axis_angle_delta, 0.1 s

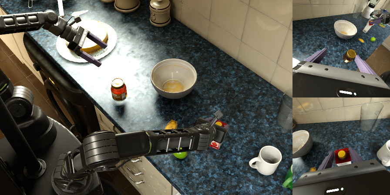R 604 -380 130, 72 23 -65, 31 -95 1, 58. L 462 191 189, 48 -58 -66, -73 -68 6, 110. Camera -67 -825 1281, 37 50 -78, 76 -64 -5

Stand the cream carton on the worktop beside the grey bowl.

right position: 0.0 0.0 0.0; gripper: 9.3
left position: 0.0 0.0 0.0; rotation: -0.27 -0.96 0.06 0.1
